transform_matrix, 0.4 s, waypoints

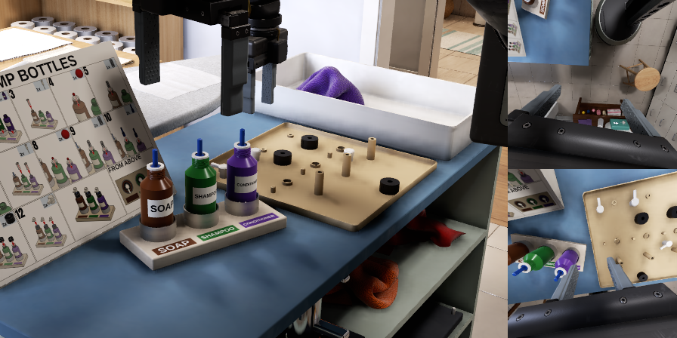R 514 -211 191, 0 0 -100, -21 -98 0, 53. L 389 359 405, 0 0 -100, -91 42 0, 110. Base. Camera 80 1046 650, 30 -86 -40, -94 -34 3
right matrix: 0.978 -0.210 0.002 0.514 -0.210 -0.978 -0.001 -0.211 0.002 0.001 -1.000 0.191; gripper: 0.053
left matrix: -0.422 -0.907 0.004 0.389 -0.907 0.422 0.000 0.359 -0.002 -0.004 -1.000 0.405; gripper: 0.110
base: 0.000 0.000 0.000

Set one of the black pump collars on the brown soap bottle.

right matrix: 0.977 0.215 -0.002 0.519 0.215 -0.977 0.000 -0.346 -0.002 -0.001 -1.000 0.117
left matrix: -0.422 -0.907 0.004 0.389 -0.907 0.422 0.001 0.359 -0.003 -0.003 -1.000 0.405
